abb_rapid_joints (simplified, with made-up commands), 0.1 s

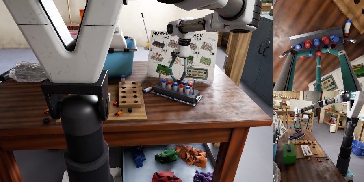R joints 63 47 -83 79 74 -72 17, 626 -355 83, 3 2 -100, 96 28 3, 15, tips 0 -13 199, 13 7 199, -11 7 199. Torso joints 479. Base. Camera -447 -154 596, 88 2 -47, 3 -100 0
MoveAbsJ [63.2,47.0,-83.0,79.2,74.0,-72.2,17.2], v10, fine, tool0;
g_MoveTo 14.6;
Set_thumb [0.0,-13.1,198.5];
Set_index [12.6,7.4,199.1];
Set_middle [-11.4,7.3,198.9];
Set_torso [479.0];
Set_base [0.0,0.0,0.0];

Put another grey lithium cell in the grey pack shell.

MoveAbsJ [62.7,46.5,-83.0,78.4,73.7,-71.5,16.9], v40, fine, tool0;
g_MoveTo 0.0;
Set_thumb [0.0,3.1,193.2];
Set_index [-13.6,-7.3,186.9];
Set_middle [14.7,-4.7,186.9];
